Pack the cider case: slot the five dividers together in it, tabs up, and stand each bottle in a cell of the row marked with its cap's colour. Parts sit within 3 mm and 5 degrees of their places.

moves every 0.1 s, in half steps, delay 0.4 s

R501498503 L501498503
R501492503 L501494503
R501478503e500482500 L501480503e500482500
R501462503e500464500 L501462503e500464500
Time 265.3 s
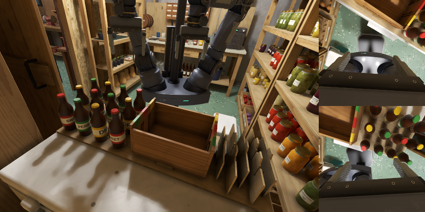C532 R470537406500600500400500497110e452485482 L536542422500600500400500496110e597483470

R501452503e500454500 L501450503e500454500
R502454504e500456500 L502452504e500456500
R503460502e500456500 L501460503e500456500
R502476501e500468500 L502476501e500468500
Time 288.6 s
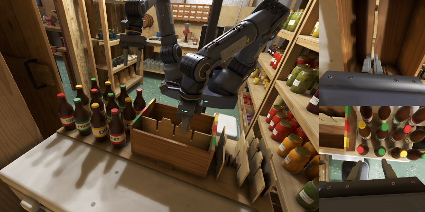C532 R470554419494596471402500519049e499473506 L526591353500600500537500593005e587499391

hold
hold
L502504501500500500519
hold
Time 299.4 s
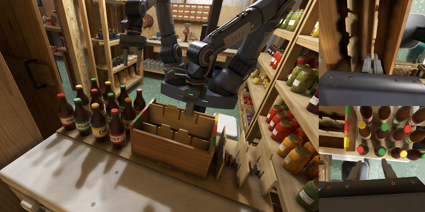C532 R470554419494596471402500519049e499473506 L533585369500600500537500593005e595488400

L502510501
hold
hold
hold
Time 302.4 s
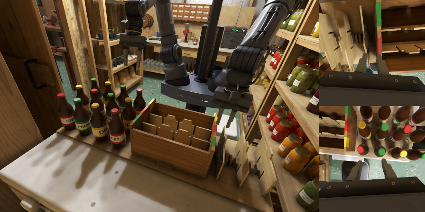C532 R470554419494596471402500519049e499473506 L562583355500600500412500547024e604482406

hold
hold
hold
L499500502
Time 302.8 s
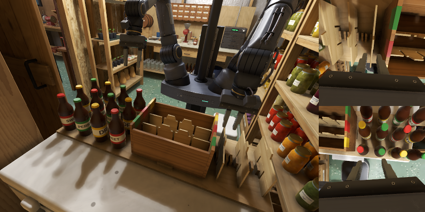C532 R470554419494596471402500519049e499473506 L566583353500600500407500536024e605482406

hold
L499498502
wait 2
L498506495
L494516485498500499500
L492532477
L491544474499500497500
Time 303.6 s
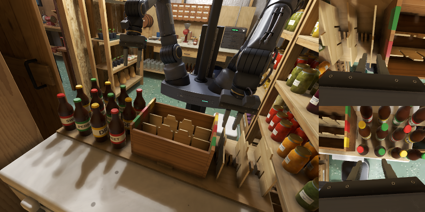C532 R470554419494596471402500519049e499473506 L566583353500600500407500537024e605482405

L495552484
L498552495
L502542501
L502526501
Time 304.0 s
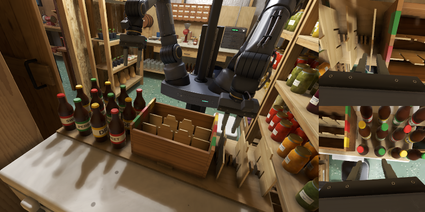C532 R470554419494596471402500519049e499473506 L565587350501600499407501537024e603484403

L501514503
hold
hold
L502498501500500500477
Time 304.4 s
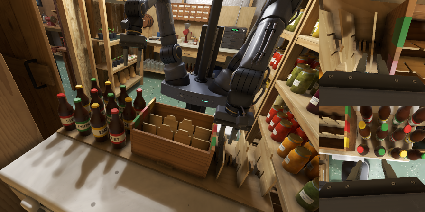C532 R470554419494596471402500519049e499473506 L564597348502600500407502537024e598489397

hold
hold
hold
hold
hold
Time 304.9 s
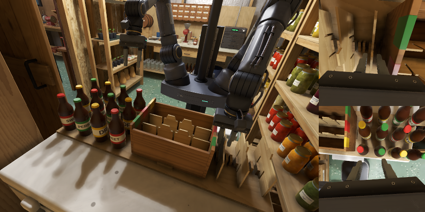C532 R470554419494596471402500519049e499473506 L564599348502600500407502537024e598489397

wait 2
L502484501
L502464501
L502434501
L502414501
